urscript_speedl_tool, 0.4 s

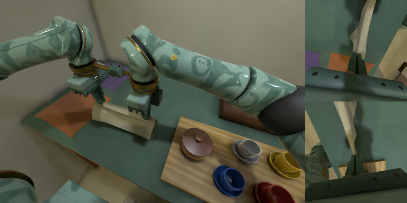R -21 313 230, -1 100 -1, 37 2 93, 2. L -191 312 299, 0 100 1, -37 1 -93, 3. Base. Head 22 47. Camera 448, 0 73 68, 100 0 0

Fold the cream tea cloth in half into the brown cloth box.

speedl(in_tool([-0.013, 0.054, -0.101, 0.00, 0.00, 0.00]), a=5) # right
rq_move(254) # right
speedl(in_tool([0.014, -0.054, -0.101, 0.00, 0.00, 0.00]), a=5) # left
rq_move(253) # left
set_base([0.000, 0.000, 0.000])
set_head([0.00, 0.00])
